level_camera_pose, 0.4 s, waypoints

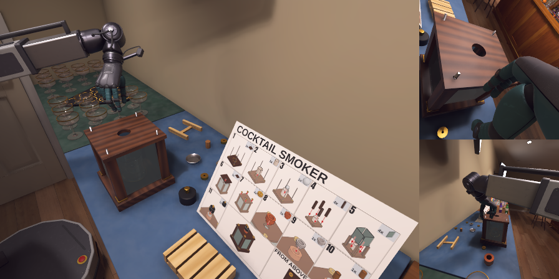R -318 364 763, 2 100 -1, -8 -1 -100, 46, tips 15 16 122, 23 78 123, 6 76 123, -9 31 78, -18 32 70. Base. Camera 1457, -1 56 83, 100 2 0
R420591441502600499492499400046t500500500i500500500m500500500r500500500l500500500 B500500500

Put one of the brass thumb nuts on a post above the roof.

R419613445501600499490499400038t500501500i500501500m500501500l500501501
